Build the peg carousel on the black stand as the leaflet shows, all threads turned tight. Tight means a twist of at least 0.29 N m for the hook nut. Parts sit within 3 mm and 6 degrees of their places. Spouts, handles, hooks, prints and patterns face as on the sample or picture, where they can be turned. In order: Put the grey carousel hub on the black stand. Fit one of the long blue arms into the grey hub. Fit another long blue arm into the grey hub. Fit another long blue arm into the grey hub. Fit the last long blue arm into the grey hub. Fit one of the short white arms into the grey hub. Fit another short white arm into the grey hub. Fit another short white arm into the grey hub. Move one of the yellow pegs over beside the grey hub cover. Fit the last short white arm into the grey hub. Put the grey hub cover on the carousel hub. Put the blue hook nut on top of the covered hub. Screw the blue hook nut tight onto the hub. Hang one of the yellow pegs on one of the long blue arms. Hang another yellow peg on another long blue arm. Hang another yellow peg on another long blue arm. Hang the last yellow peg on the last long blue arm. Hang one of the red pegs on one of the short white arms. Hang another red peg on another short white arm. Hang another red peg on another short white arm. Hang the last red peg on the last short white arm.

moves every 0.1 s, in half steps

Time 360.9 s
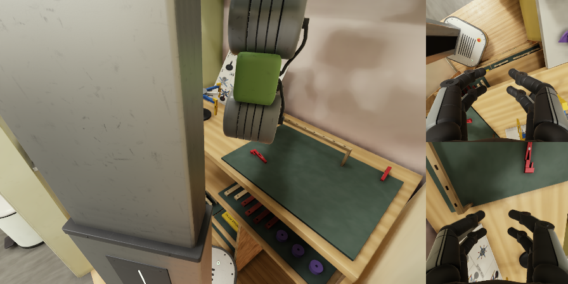C537 R556603447500600500409500458040t518472646i518528646m482528646r482472646e533568380 L448600430505600502479499598039t518527647i518473646m482473647r482527646e424566361

B488487496
hold
hold
hold
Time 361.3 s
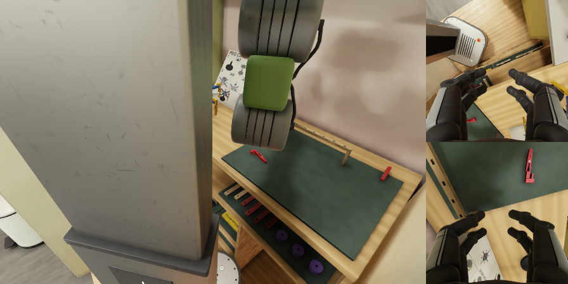C537 R558603444500600500409500459040t518472646i518528646m482528646r482472646e536568376 L450600428505600501479500598039t518527647i518473646m482473647r482527646e427566358

hold
hold
hold
hold
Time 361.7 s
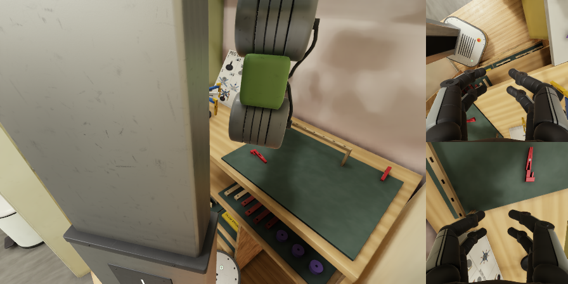C537 R558604444500600500409500459040t518472646i518528646m482528646r482472646e536568375 L450600428505600501480500598039t518527647i518473646m482473647r482527646e427566358

hold
hold
hold
R485510484i500499500m500499500r500501500
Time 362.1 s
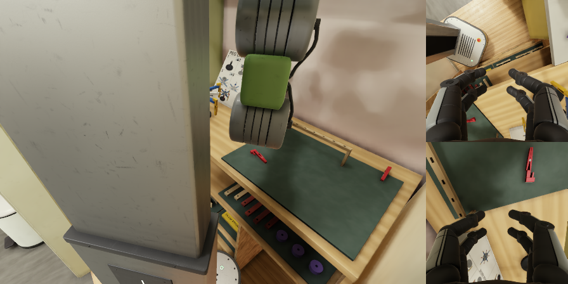C537 R558604444500600500409500459040t518472646i518528646m482528646r482472646e536568376 L450600428505600501479500598039t518527647i518473646m482473647r482527646e427566358

R470522466t500502499i500496499m500497499r500503499e482516460
R451538445t500502500i500498500m500498500r500502500e471520434
R437554427500502500500t500502500i500497500m500497500r500503500e466526414
R438562422i500498500m500498500r500502500e469532410
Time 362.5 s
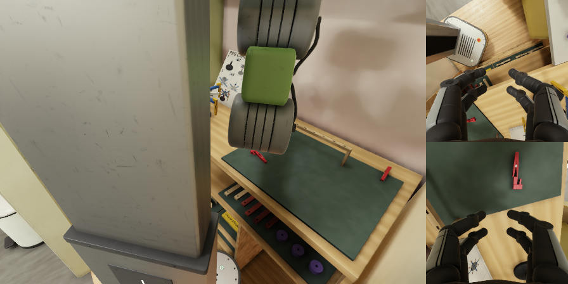C537 R548612433501600500409500459036t518474646i518526646m482526646r482474646e530572362 L450600428505600501480500598039t518527647i518473646m482473647r482527646e427565358

R447562429i500499500m500499500r500501500
R469552448t500502500i500497500m500497500r500503500
R486542465t500501500i500500501m500501500r500500501
R496532482499502502500t500502500i500497500m500497500r500503500
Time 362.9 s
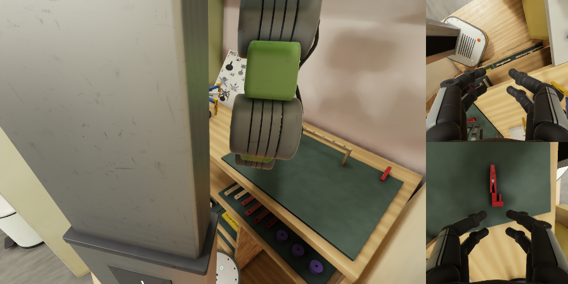C537 R541624421500600500409500459032t518475646i518524646m482524646r482476646e526579348 L450600428505600501479500598039t518527647i518473646m482473647r482527646e427566358

R500520493t500499500i500501500m500502500r500499500
R501510496i500501500
hold
hold
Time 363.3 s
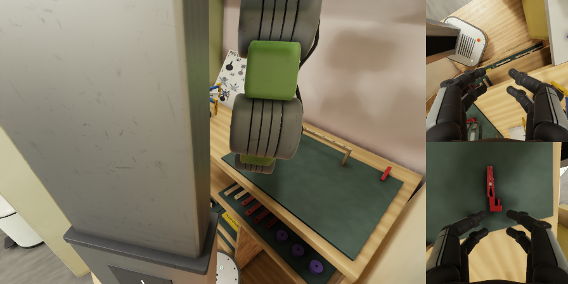C537 R541627420500600500408500460034t518474646i518525647m482525646r482475646e526580347 L450600428505600501479500598039t518527647i518473646m482473647r482527646e427566358

hold
hold
R501516498
R504532498503502500500
R502532497
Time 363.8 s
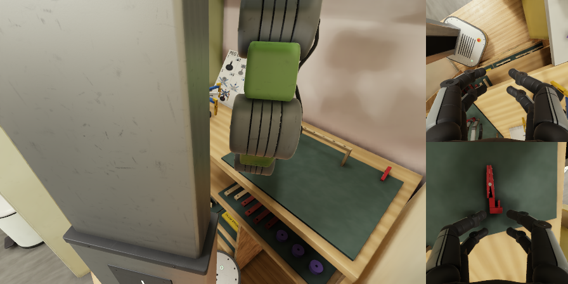C537 R541630420500600500408500461034t518474646i518525647m482525646r482475646e526582346 L450600428505600501479500598039t518527647i518473646m482473647r482527646e427566358

R501522498
R500512500
R498506499
R500502497
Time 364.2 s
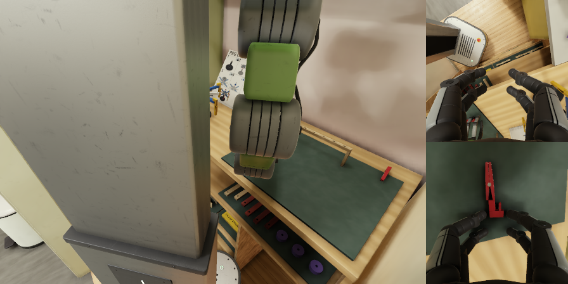C537 R541634420500600501408500461034t518474646i518525647m482525646r482475646e526583345 L450600428505600501479500598039t518527647i518473646m482473647r482527646e427566358

hold
hold
Ri500501500
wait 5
Rt500504500i500495500m500496500r500505500
hold
R501500498t500504500
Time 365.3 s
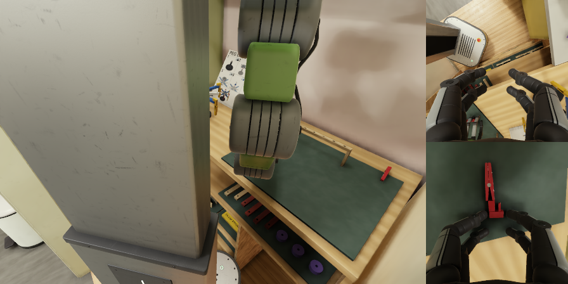C537 R541634420500600501408500461030t518477646i518523647m482523646r482478646e526583345 L450600428505600501479500598039t518527647i518473646m482473647r482527646e427566358

Rt500504500i500495500m500496500r500505500
Rt500504500i500495500m500496500r500505500
Rt500504500i500495500m500496500
Rt500504500i500494499m500496500r500505500
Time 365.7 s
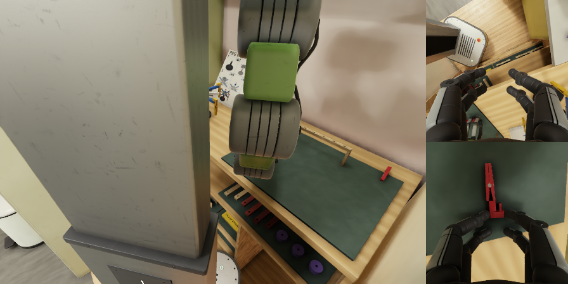C537 R541634420500600501408500461024t518481646i518521647m482519646r482483646e526583345 L450600428505600501479500598039t518527647i518473646m482473647r482527646e427566358

Rt500499500i500499499m500496500r500505500
Rm500496500
Rm500496500r500505500
Ri500499500m500496500r500505500
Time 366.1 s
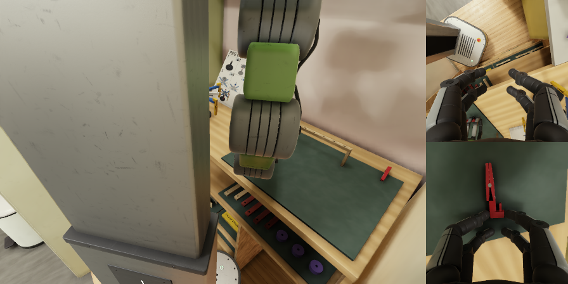C537 R541634420500600501408500461025t518480646i518521647m482515646r482488646e526583345 L450600428505600501479500598039t518527647i518473646m482473647r482527646e427566358

Ri500499500m500496500r500505500
Rm500496500r500505500
Rm500496500r500505500
Rm500496500
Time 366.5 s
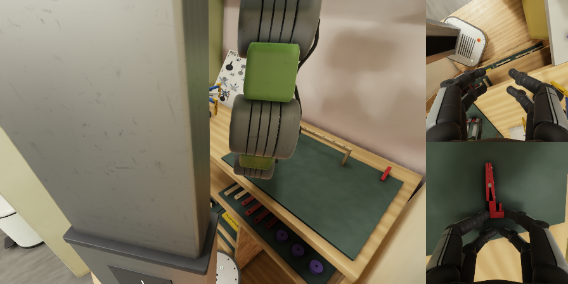C537 R541634420500600501408500461025t518480646i518521647m482510646r482494647e526583345 L450600428505600501479500598039t518527647i518473646m482473647r482527646e427566358

Rm500496500
Rm500495500
Rt500501500m500498499r500502499
Rt500502499i500496499m500497498r500505498
Rm500497498
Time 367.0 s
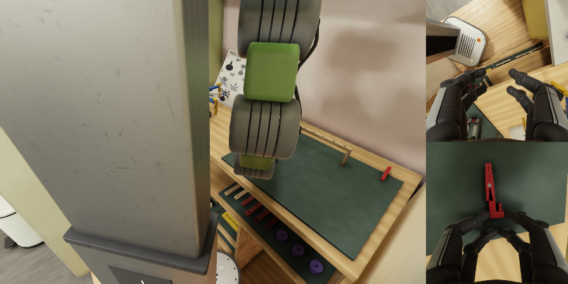C537 R541634420500600501408500461024t518480646i518521647m482508647r482495647e526583345 L450600428505600501479500598039t518527647i518473646m482473647r482527646e427566358

hold
hold
R498496499
R498492499
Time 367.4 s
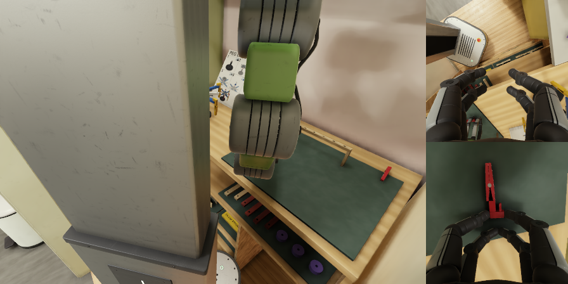C537 R541634420500600501408500461023t518481646i518520646m482509646r482496647e526583345 L450600428505600501479500598039t518527647i518473646m482473647r482527646e427566358

R500486500500498500500t500502500
R500482500500494500500
R500482503500480500500
R501482508500462500500
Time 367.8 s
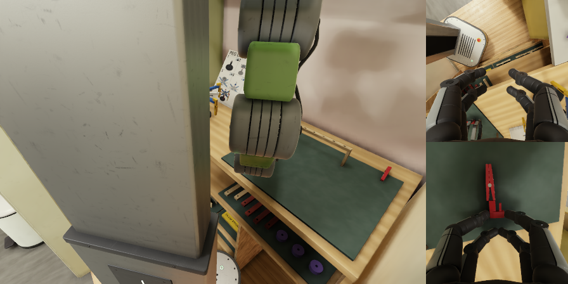C537 R541630421500600501411500454023t518481646i518520646m482509646r482496647e526582346 L450600428505600501479500598039t518527647i518473646m482473647r482527646e427566358

R505484511498442499500
R507486515500428500500
R510488520500422500500
R515490521500418500500
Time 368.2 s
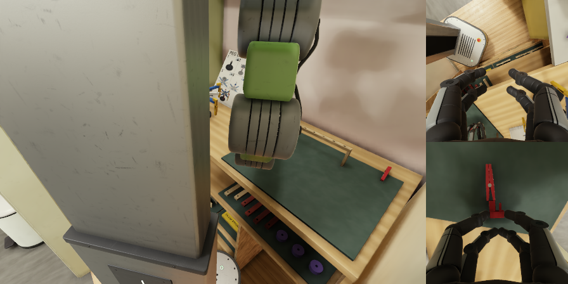C537 R543627424500600500444500417023t518481646i518520646m482509646r482496647e527579350 L450600428505600501479500598039t518527647i518473646m482473647r482527646e427566358

R520492524500416500500
R523492526501418498500
R527490524501418498500
R527490520500418500500
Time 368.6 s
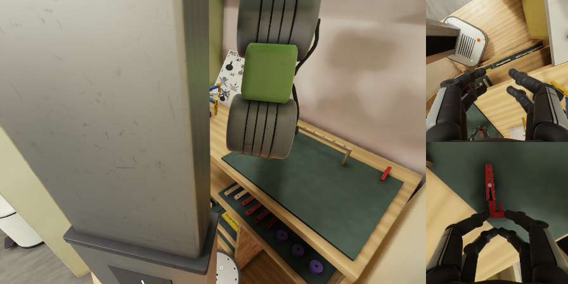C537 R548626430500600500504500400023t518481646i518520646m482509646r482496647e529575356 L450600428505600501479500598039t518527647i518473646m482473647r482527646e427566358

R528490516500420500500
R526490512501426498500
R524490505501442498500
R523488499500460500500
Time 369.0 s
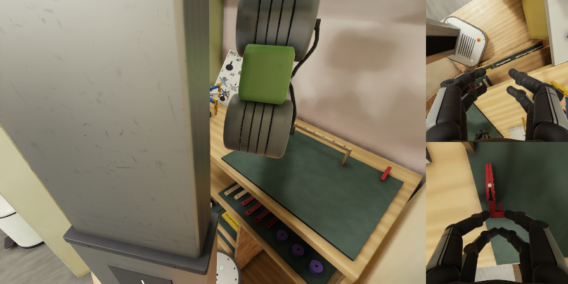C537 R554624433500600500555500416023t518481646i518520646m482509646r482496647e531571360 L450600428505600501479500598039t518527647i518473646m482473647r482527646e427566358

R521488495500478500500
R518486493
R516486492
R518488499
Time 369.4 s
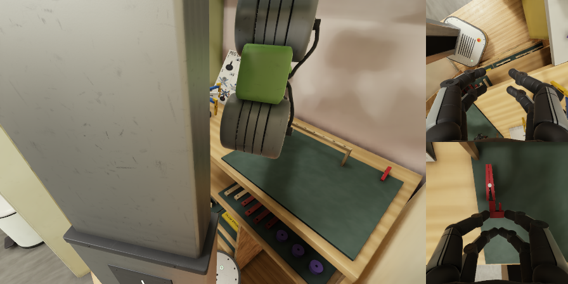C537 R558621432500600500563500422023t518481646i518520646m482509646r482496647e532570360 L450600428505600501479500598039t518527647i518473646m482473647r482527646e427566358

R529492511
R537492524
R533478526
R526460522
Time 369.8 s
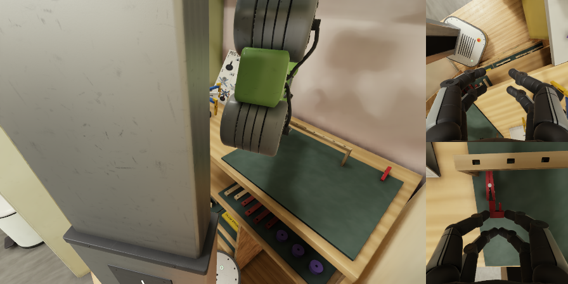C537 R565619436500600500562500422023t518481646i518520646m482509646r482496647e535568366 L450600428505600501479500598039t518527647i518473646m482473647r482527646e427566358

R521450515
R518448513
R524452518
R531460522
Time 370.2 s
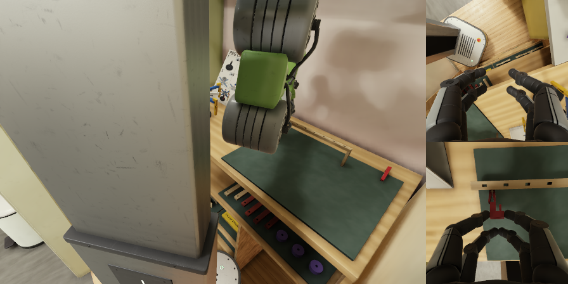C537 R570608440500600500562500422023t518481646i518520646m482509646r482496647e538562372 L450600428505600501479500598039t518527647i518473646m482473647r482527646e427566358

R533472526
R531484525
R524492518
R515494511
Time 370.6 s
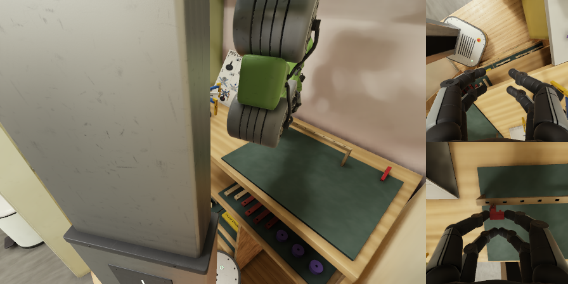C537 R577604446500600499562500422023t518481646i518520646m482509646r482496647e543558378 L450600428505600501479500598039t518527647i518473646m482473647r482527646e427566358

R506496505
hold
hold
hold
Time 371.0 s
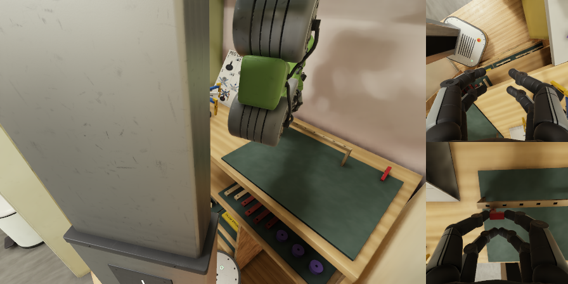C537 R578604446500600500562500422023t518481646i518520646m482509646r482496647e543557379 L450600428505600501479500598039t518527647i518473646m482473647r482527646e427566358

hold
hold
R491498491
R483498485
R473498480
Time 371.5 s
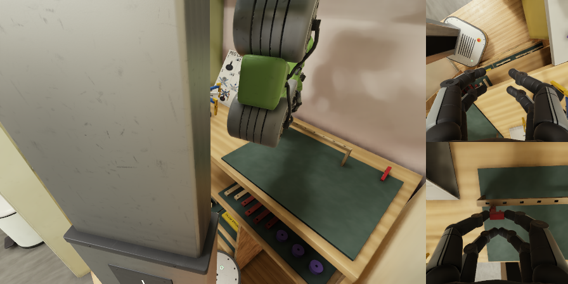C537 R576604445500600500562500422023t518481646i518520646m482509646r482496647e542558378 L450600428505600501479500598039t518527647i518473646m482473647r482527646e427566358

R459496478500506500500
R446494483500524500500
R433492491500544500500
R427490499502566501500
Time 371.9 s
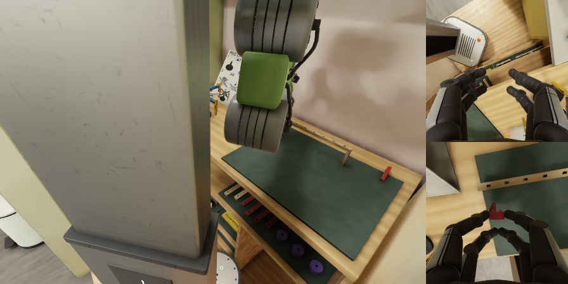C537 R565603442501600500548500412023t518481646i518520646m482509646r482496647e537560373 L450600428505600501479500598039t518527647i518473646m482473647r482527646e427566358

R422486505502584501500
R420486511500592503500e477504501
R422486515502594501500e478496506
R421484517500594500500e479494509
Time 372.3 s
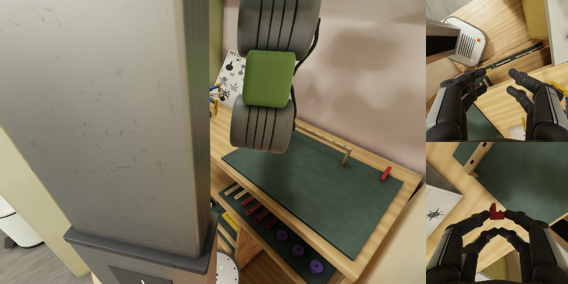C537 R548600444501600501483501402023t518481646i518520646m482509646r482496647e532562372 L450600428505600501480500598039t518527647i518473646m482473647r482527646e427566358

R421484517500594500500e479492515
R424484519502596501500e478490516
R423484521502596501500e479486519
R423484521500594500500e478486524
